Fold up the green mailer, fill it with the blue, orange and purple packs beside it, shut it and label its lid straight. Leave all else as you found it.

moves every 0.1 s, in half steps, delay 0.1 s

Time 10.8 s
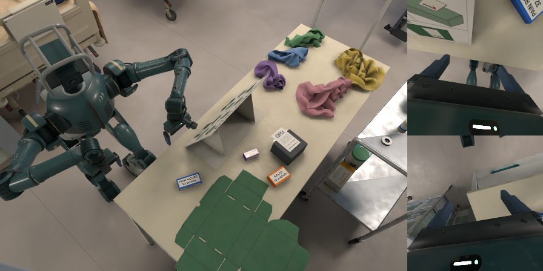C559 R400783374500600499568501573110e332740346 L470786424501600500431501427110e473743499

hold
R500494500 L500494500
R500480500e500482500 L500480500e500482500
R500464500e500464500 L500464500e500464500
R500452500e500454500 L500452500e500454500
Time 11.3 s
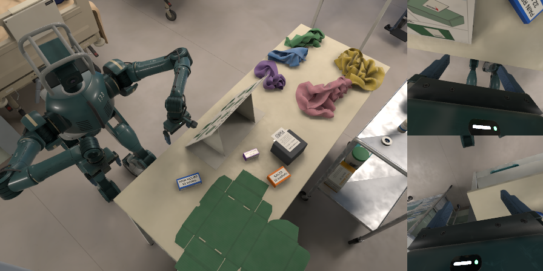C559 R400780374500600500568500573110e332739346 L470783424500600500431501427110e473741499

R500450500e500454502 L500448500e498454500
R500456500e500458502 L500456500e498458500
R500462500e500462500 L500464500e500462500
R500474500e501466496 L500476500e504466501
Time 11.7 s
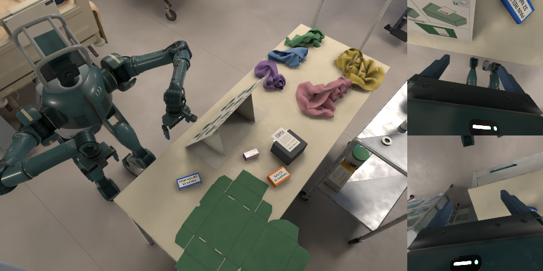C559 R400769374500600499568501573110e332729346 L470773424500600500431501427110e473732498

hold
hold
hold
hold
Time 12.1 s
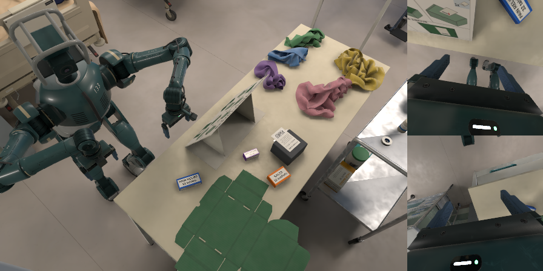C559 R400768374500600499568501573110e332725346 L470771424500600501431501427110e473727499

hold
R494500499500516498460 L502488500496504501460
R488500498500532498460 L504474501493512505460
R484498498498538498460 L508456501487520508460
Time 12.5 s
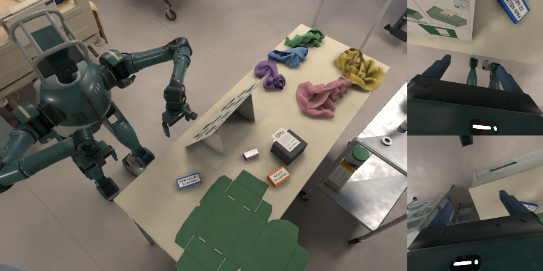C559 R399767374501600500574500568101e331725346 L470769424500600499430499429101e473727499

R484498496498538498460 L510444500482524509460
R484498496500538498460 L512438502480528511460
R484500498500538498461 L512440502480530511465
R484500498500538498500e477492503 L512444500480530511500
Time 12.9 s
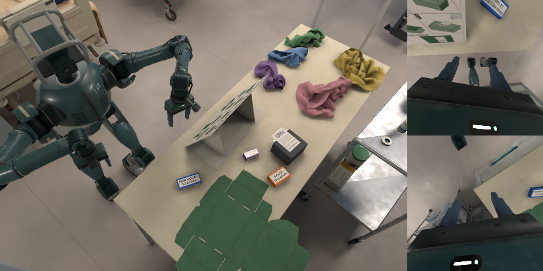C559 R396767373502600499590499544065e327724346 L472757425490599487418484445065e473728503

R486498496498538498500 L510448502480528511500
R486498496498536498500 L510454502480528511500
R484498496501538496500 L512460502480528511500e500500502
R484500498501538496500 L510466502482528511500
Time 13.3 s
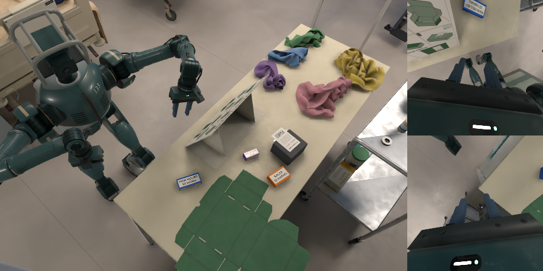C559 R392767373504600497599497517039e322723346 L474746425478594476410470468044e473728504

R484500498500538498500 L510470502480530511500
R486498496500538498500 L510476502480530511500
R486498496500538498500 L512482504480528511500
R484500498501538496500e479492505 L510484503480528511500
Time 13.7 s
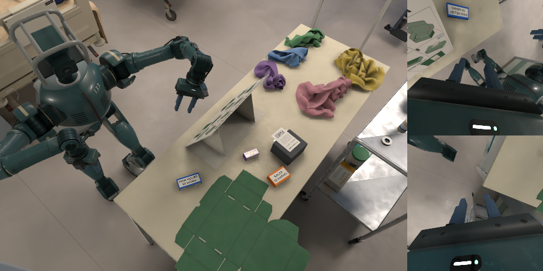C559 R389767372505600496599495488039e318723346 L477740425464588469409460493044e474730504

R484500498501536496500 L509488505480530511500
R484498498501536496500 L510492503480530511500
R484498496500538498500 L512496504480528511500
R484498496500538498500 L511496506480528511500
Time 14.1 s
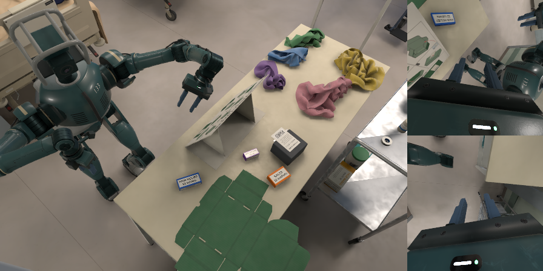C559 R385766371507600495590492458039e313722347 L479737426447578466415452522044e475733501

R484500496501538496500 L509498505482528509500
R484500496501538494500 L506500503489518506500
R486500498503536496500
R484498498503538496500e481496507
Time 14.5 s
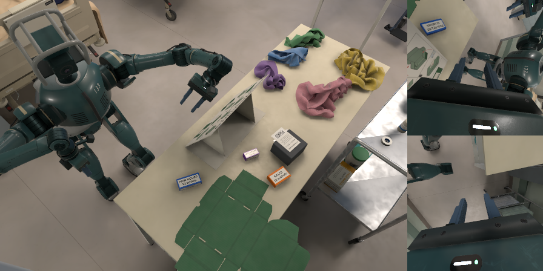C559 R382766371508599493577489437039e309722347 L480737427439572467422451538044e476735498

R484498496501538496500 L500500500
R484498496501536496500
R484498498503536496500
R486500498503538494500
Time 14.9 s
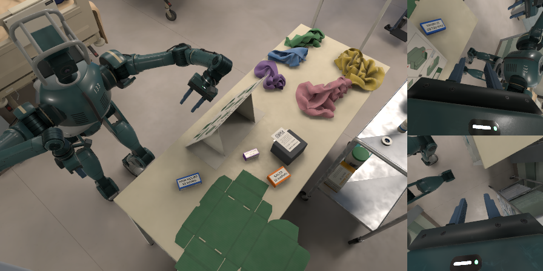C559 R379766370509599492556488418039e305722348 L480737427439572467422451537044e475735498

R486500496503538494500
R484498496503538496500
R484498498503538496500
R484500498503538494500
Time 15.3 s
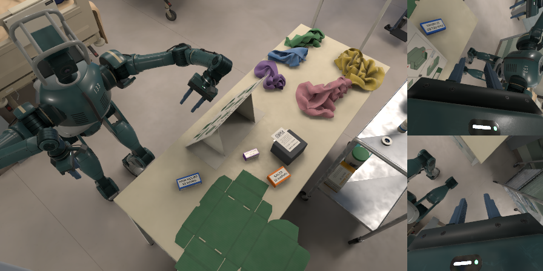C559 R376766369511599491530488405039e301724349 L480737427439572467422451537044e475735498

R484500496503536494500e479502507
R484498496503536496500
R486498498503538496500
R486500498503538494500
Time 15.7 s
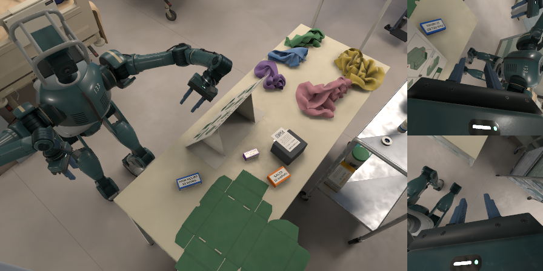C559 R373766369512599490502490401039e297724350 L480737427439572467422451537044e475735498

R484500496503538494500
R484498496503536494500
R484498496503536494500
R484500498503538494500
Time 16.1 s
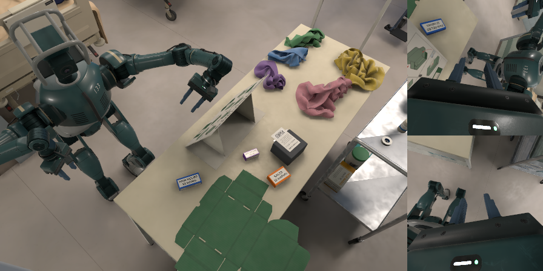C559 R369765368513598489474493404039e293726351 L480737427439572467422451537044e475735498

R484500498503538494500
R484498496503536494500e481504507
R484498496503536494500
R486500498503536494500
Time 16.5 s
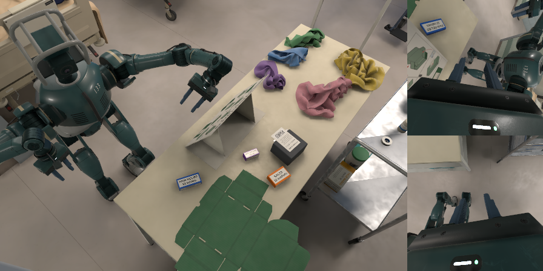C559 R366765367515598487448496415039e289728352 L480737427439572467422451537044e476735498

R486500498503536494500
R490500498503522496500
R496500499
hold
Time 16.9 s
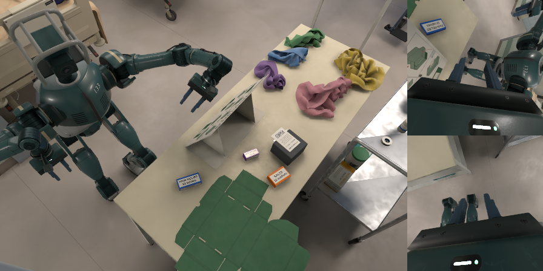C559 R364765367515598486431500427039e286730353 L480737427439572467422451537044e476735498

hold
R500500500500500500500
B500503499
B500506498
B501509497
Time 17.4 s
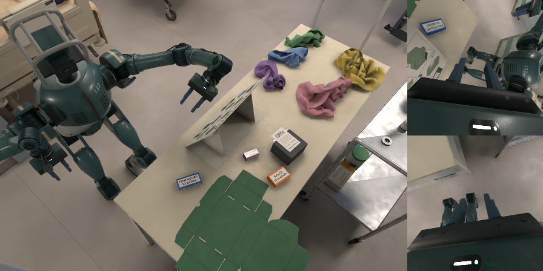C559 R364765367515598486431500427039e286730353 L481737427439572467422451537044e476735498

B501512497
B501515496
B502518495
B502521494
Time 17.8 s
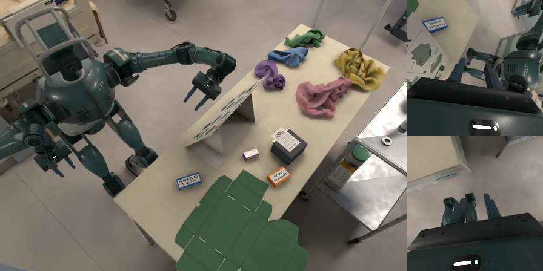C559 R367765371515598485431500428039e289730357 L484737430439572468422451538044e480735501

B502524493
B502526492
B502528491
B503530491
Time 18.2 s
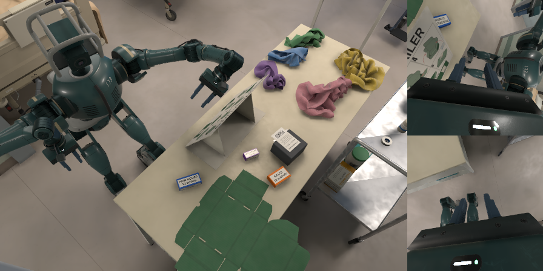C559 R373765378515598485429500430039e294730365 L492737434438572469423451540044e488735505

L500500500 B503532490
B503534490
B503536490
B503537489
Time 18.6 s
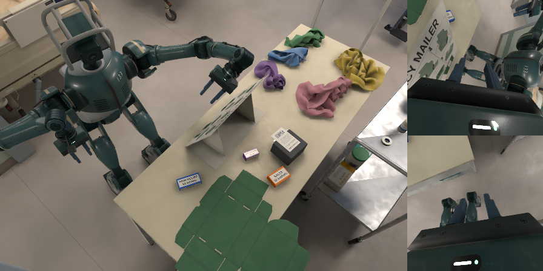C559 R381765386514598485427500432039e301730376 L501737439437572471424451542044e499735510

B503538488
B503539488
B504540489
B504540489
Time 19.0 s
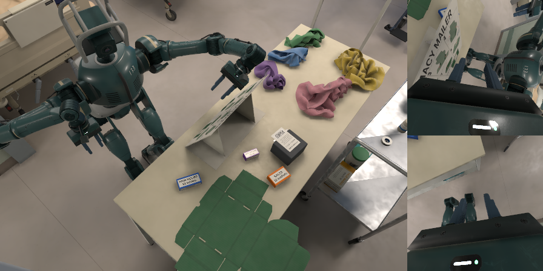C559 R390765396514598484425500434039e311730388 L512737445436572473426451545044e513735516

B503540488
B503539488
B503539488
B504538488
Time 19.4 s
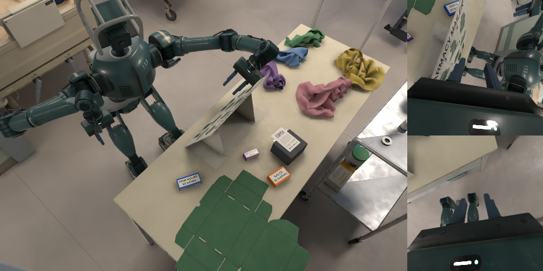C559 R401765407513598484422500437039e321730401 L524737451435572475427451548044e528735521

B504538489
B503537490
B502535490
B503533490
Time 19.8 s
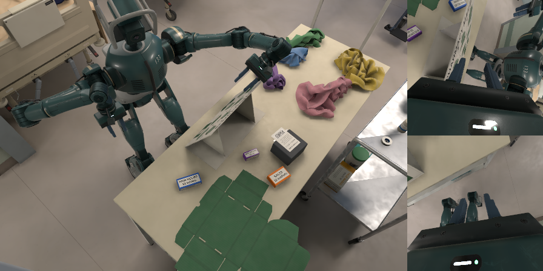C559 R411765416513598483420500440039e331730413 L536737456434572478429450550044e542735526

B503531490
B503530491
B502528492
B502525493
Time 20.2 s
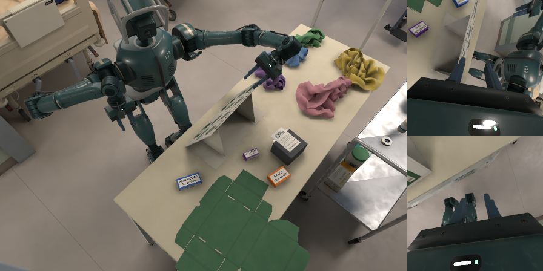C559 R420765423512598483419500442039e340730423 L546737460434572479430451552044e554735530

B502522493
B502520494
B501517495
B501514496
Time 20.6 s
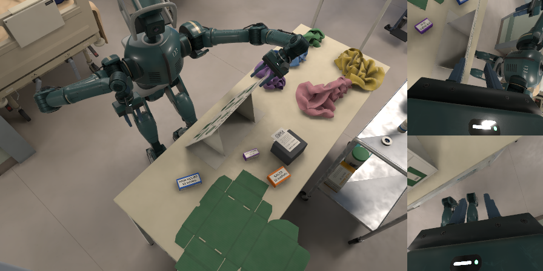C559 R426765428512598483418500443039e347730430 L553737462433572481431451553044e562735532

B501511496
B501509497
B500505499
hold
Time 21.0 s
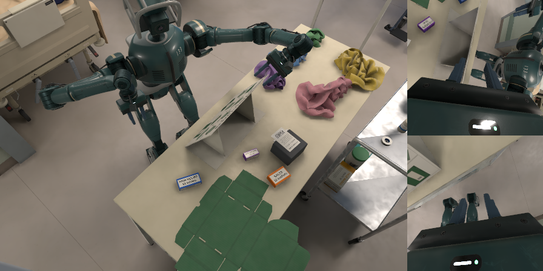C559 R429765430512598483417500444039e350730434 L556737463433572481432450554044e567735533

hold
hold
hold
hold
hold
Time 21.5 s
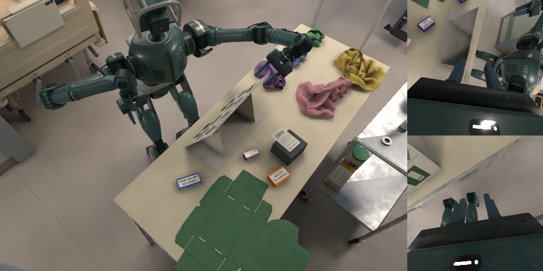C559 R429765430512598483417500444039e350730434 L556737463433572481432451554044e567735534

L499516496
L499532494
L499540494500502500500
L499536494
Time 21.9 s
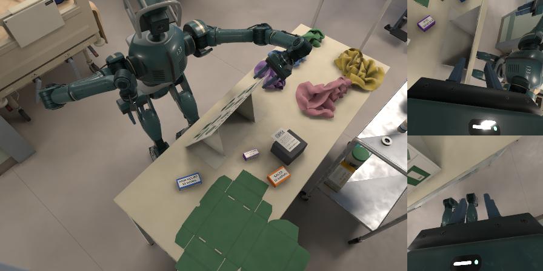C559 R429765430512598483417500444039e350730434 L556741463433572482432451554044e568737534

L499522496
L500508498
hold
hold
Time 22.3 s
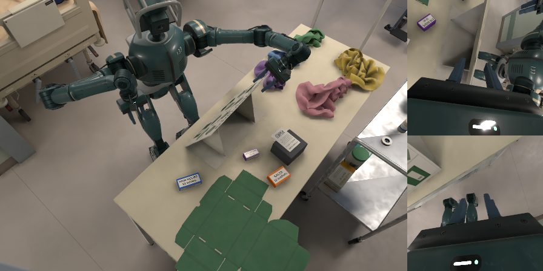C559 R429765430512598483417500444039e350730434 L556746462433572482432451555044e569740535

L492508499
L481520495
L467534493
L459544490500502500500
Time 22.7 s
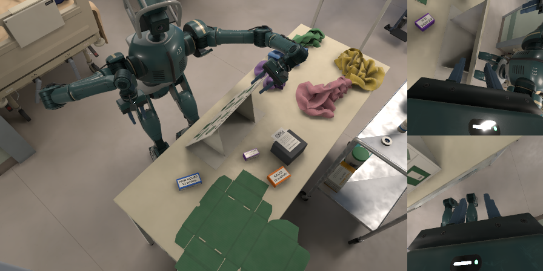C559 R429765430512598483417500444039e350730434 L553748461433572482432451555044e569741536

L465538491
L477526494
L488512498e501498506
L496504499
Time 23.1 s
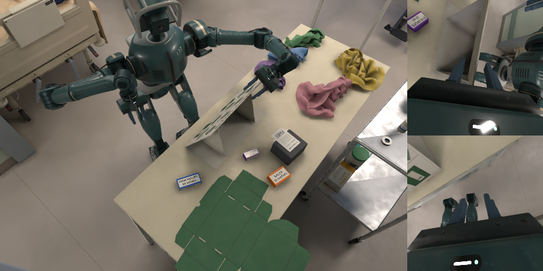C559 R429765430512598483417500444039e350730434 L546756460433572483433451555044e570745537

hold
L500500500502500500460
L500500500502500500460
L500500500500500500460
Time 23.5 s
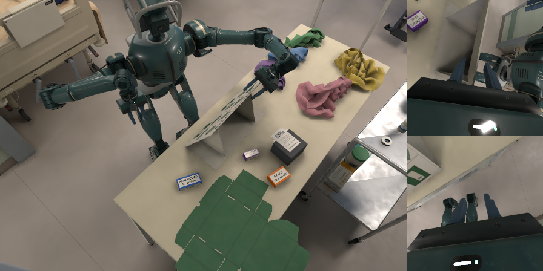C559 R429765430512598483417500444039e350730434 L546756460433572483433450555037e570744538

hold
hold
hold
hold
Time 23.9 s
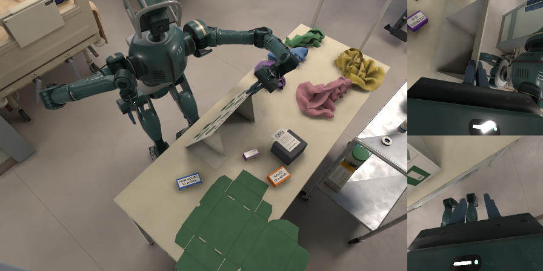C559 R429765430512598483417500444039e350730434 L546756460433572483433450555003e570744538

hold
L500498500
L500490500
L500476500
L500456498
